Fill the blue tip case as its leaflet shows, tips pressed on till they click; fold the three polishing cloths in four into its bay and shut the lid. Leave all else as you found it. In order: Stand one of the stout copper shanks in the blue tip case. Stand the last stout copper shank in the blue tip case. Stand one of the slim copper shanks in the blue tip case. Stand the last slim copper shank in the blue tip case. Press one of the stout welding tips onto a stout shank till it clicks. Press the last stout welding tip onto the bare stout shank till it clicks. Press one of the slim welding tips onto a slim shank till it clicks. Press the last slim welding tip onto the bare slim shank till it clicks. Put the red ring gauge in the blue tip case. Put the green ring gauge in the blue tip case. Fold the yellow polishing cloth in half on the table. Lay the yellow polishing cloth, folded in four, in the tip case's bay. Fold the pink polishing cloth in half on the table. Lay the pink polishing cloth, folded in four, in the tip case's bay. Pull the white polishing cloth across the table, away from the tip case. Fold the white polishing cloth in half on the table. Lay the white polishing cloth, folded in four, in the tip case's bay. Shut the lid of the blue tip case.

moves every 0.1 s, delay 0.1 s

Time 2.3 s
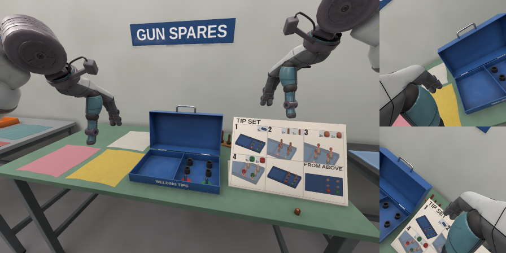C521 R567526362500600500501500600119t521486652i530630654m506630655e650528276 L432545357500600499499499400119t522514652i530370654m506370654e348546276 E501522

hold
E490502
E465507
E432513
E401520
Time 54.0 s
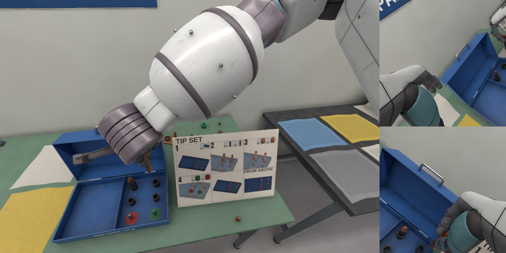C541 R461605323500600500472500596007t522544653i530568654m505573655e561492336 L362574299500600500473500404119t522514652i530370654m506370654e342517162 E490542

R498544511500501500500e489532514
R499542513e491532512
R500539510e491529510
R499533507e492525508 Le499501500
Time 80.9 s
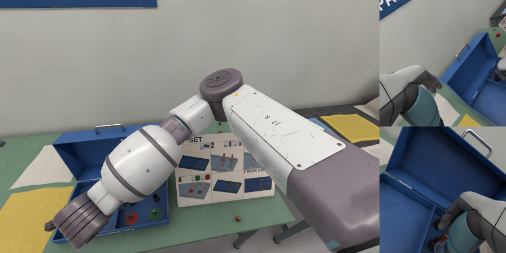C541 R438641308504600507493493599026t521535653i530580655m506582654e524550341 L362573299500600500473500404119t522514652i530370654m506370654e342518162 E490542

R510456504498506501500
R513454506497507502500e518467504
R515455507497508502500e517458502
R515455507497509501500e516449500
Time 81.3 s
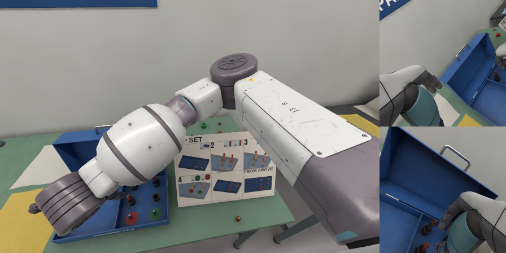C541 R442623310503600504500496600026t521535653i530580655m506582654e531539343 L362573299500600500473500404119t522514652i530370654m506370654e342518162 E490542

R514454507497510501500e514445496
R513454509498512501500e512440492
R512454511499514500500e510445490
R511455512499516499500e507443486
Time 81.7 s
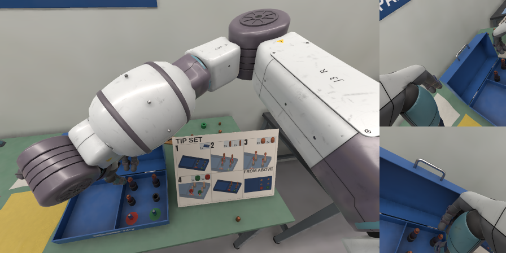C541 R448604313500600501515499599026t521535653i530580655m506582654e537517342 L362573299500600500473500404119t522514652i530370654m506370654e342518162 E490542

R511455513499517499500e508448484 Le500499500
R511455514500517500500e509444480
R513461515500517499500e511459484
R515467521500517499500e513467486
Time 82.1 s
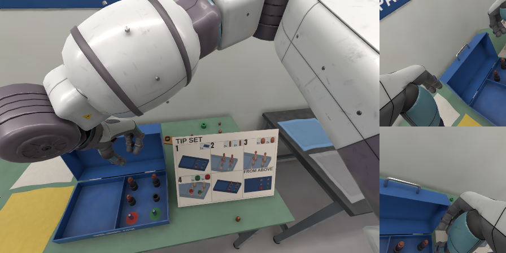C541 R453586318500600500538500592026t521535653i530580655m506582654e541495336 L362574299500600500473500404119t522514652i530370654m506370654e342518162 E490542

R518480526499517499500e514472487
R520487532500518500500e515479490
R522493534500518499500e515493497
R522495535500518499500e516501501
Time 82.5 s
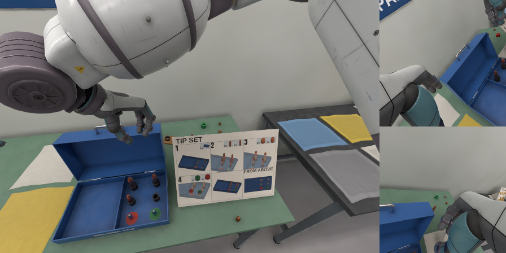C541 R461575330500600500563500578026t521535653i530580655m506582654e550483331 L362574299500600500473500404119t522514652i530370654m506370654e342518162 E490542

R522495535501518499500e515501501
R522496533501518500500e513498499
R522495533501518500500e508486492
R521495534500518499500e506487493
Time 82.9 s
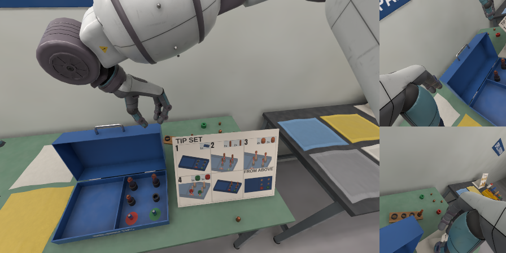C541 R469573343500600500579500561026t521535653i530580655m506582654e555483331 L362573299500600500473500404119t522514652i530370654m506370654e342518161 E490542

R521496534500517499500e508498499
R522500536501517500500e510506503
R525506537501517500500e510510505
R526508539500516499500e509512506
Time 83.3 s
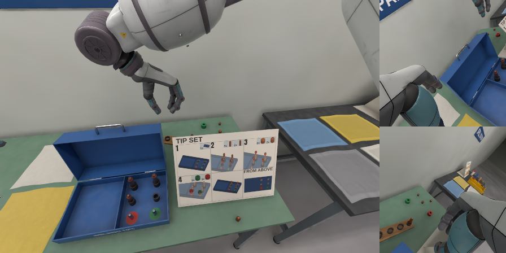C541 R480572360500600500593500535026t521535653i530580655m506582654e560482331 L362574299500600500473500404119t522514652i530370654m506370654e342518162 E490542

R526509539500516499500e507513507
R525511539501516500500e507514507
R524511539501516500500
R525512538501515499500
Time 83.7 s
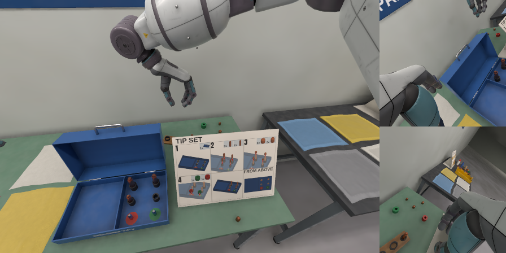C541 R489575374500600499599500515026t521535653i530580655m506582654e562486333 L362573299500600501473500404119t522514652i530370654m506370654e342518162 E490542

R525512538501515499500
R522516533501515500500
R517524525501514500500
R509534515501511500500
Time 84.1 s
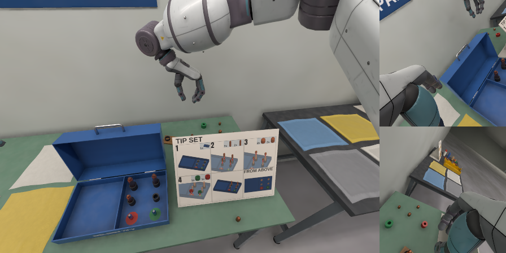C541 R499581390500600499600499492026t521535653i530580655m506582654e563494336 L362573299500600500473500404119t522514652i530370654m506370654e342518162 E490542

R504542506501509500500e494523509
R501547501501508500500e492524510
R500547500501507500500e493527509
R500549499500505500500e491528509
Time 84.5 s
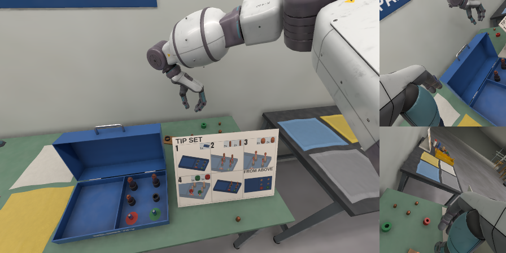C541 R502597394500600500597500477026t521535653i530580655m506582654e561504340 L362573299500600500473500404119t522514652i530370654m506370654e342518162 E490542

R500546500e494526507
R500542500500501500500e497530507
R501538499e500529506
R501526500
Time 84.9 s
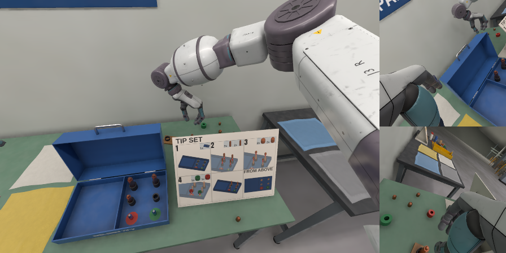C541 R502617394501600500596499473026t521535653i530580655m506582654e558517343 L362573299500600500473500404119t522514652i530370654m506370654e342518162 E490542

R500515500
R499506500
R500502499
hold
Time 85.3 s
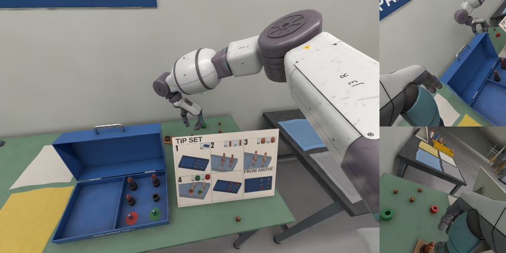C541 R502625394501600500596499472026t521535653i530580655m506582654e558522344 L362573299500600500473500404119t522514652i530370654m506370654e342518162 E490542

hold
R500501500
R500503500
R500505500
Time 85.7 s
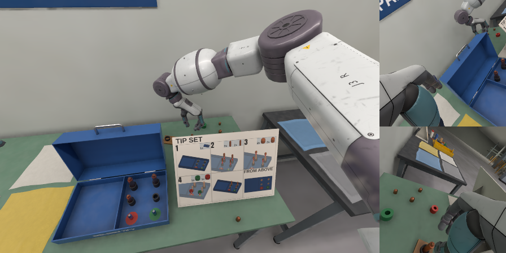C541 R502625394500600500596500472026t521535653i530580655m506582654e558523344 L362573299500600500473500404119t522514652i530370654m506370654e342518162 E490542

R500505500
R499505500
R499506500
R500506500
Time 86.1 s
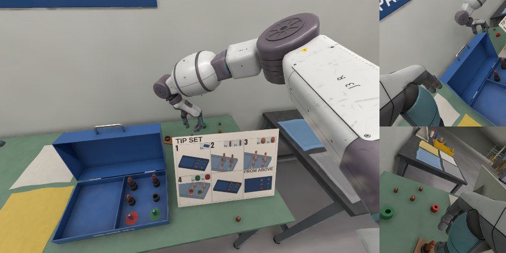C541 R502628394500600500596499472026t521535653i530580655m506582654e557524345 L362573299500600500473500404119t522514652i530370654m506370654e342518162 E490542

R500506500
R500505500
R500506500
R500506501
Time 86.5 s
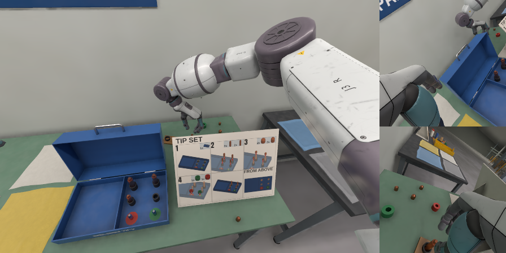C541 R502630394500600500596499472026t521535653i530580655m506582654e557525345 L362573299500600500473500404119t522514652i530370654m506370654e342518162 E490542

R500506500
R500506500
R500506500
R499506500
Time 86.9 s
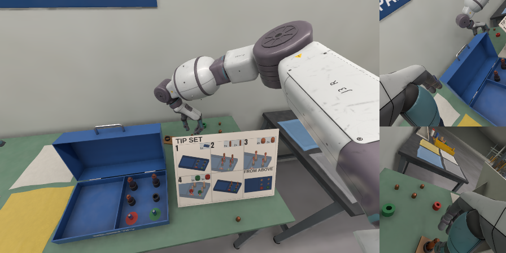C541 R502633394501600500596499472026t521535653i530580655m506582654e557527345 L362573299500600500473500404119t522514652i530370654m506370654e342518162 E490542

R499505500
R500506500
R500506500
R500506500
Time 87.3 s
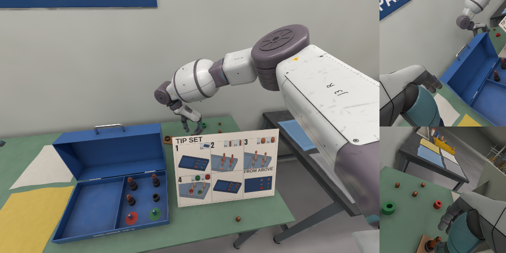C541 R502635394500600500596499472026t521535653i530580655m506582654e556529345 L362573299500600500473500404119t522514652i530370654m506370654e342518162 E490542

R500505500
R500506500
R500506500
R500506500
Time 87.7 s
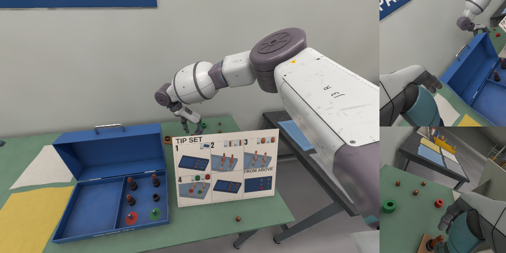C541 R502637394500600500596500472026t521535653i530580655m506582654e556530345 L362573299500600500473500404119t522514652i530370654m506370654e342518162 E490542

R500506500501499500500
R500506500
R500506500
R500505500
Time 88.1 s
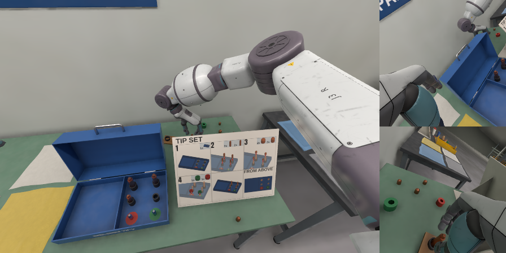C541 R502640394500600500596500473026t521535653i530580655m506582654e555532346 L362573299500600500473500404119t522514652i530370654m506370654e342518162 E490542

R500506500
R500506500
R500506500
R500505500
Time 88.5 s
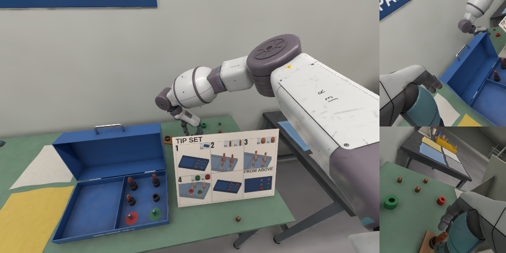C541 R502643394500600500596500473026t521535653i530580655m506582654e555533346 L362573299500600500473500404119t522514652i530370654m506370654e342518162 E490542

R500505500
hold
hold
R500500500
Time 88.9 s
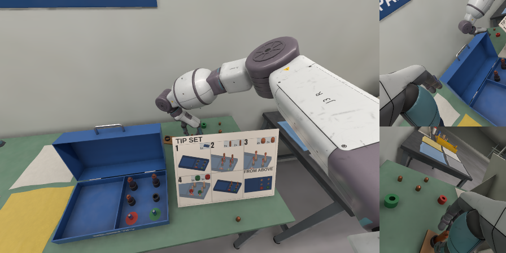C541 R502644394500600501596500473026t521535653i530580655m506582654e554534346 L362573299500600500473500404119t522514652i530370654m506370654e342518162 E490542

hold
Rt500502500i500498500m500498500
Rt500504500i500495500m500495500
Rt500504500i500495500
Rt500504500i500495500m500495500
Rt500504500i500495500m500495500
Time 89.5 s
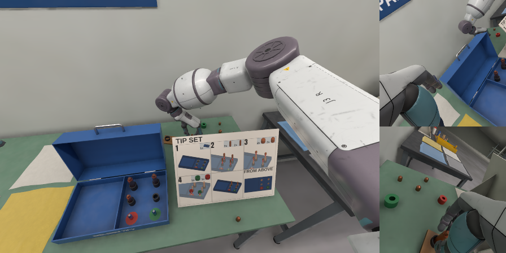C541 R502644394500600501596500473018t521538653i530576655m506577654e554534346 L362573299500600500473500404119t522514652i530370654m506370654e342518162 E490542

Ri500495500m500495500
Rt500504500i500494500m500495500
Rt500504500i500494500m500495500
Rt500501500i500494500m500495500
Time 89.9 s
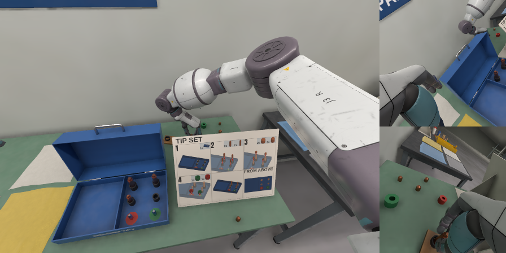C541 R502644394500600501596500473009t521542653i530571655m506572655e554534346 L362573299500600500473500404119t522514652i530370654m506370654e342518162 E490542

Rt500503499i500497499m500499499
Rt501509497i499495497m501498498
Rt501515495i499494496m501497497
Ri499493497
